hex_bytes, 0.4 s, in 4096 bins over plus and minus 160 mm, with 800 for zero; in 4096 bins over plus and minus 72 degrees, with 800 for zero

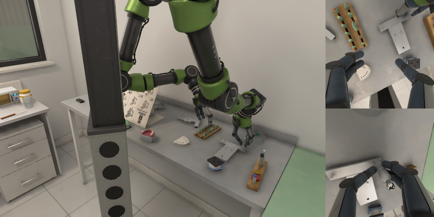R 406 589 895, 19 96 -18, 70 -26 -67, 11, tips 0 -15 145, 12 12 146, -12 13 147. L 214 488 944, 26 97 0, 31 -9 -94, 69, tips 0 44 145, 12 -43 147, -12 -43 147. Base. Camera 639, 0 41 91, 100 0 0

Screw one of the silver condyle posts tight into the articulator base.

8268118068026A2D03FFF80080080080080080080080080080080080080080080072A800800800800800800800800800800800800
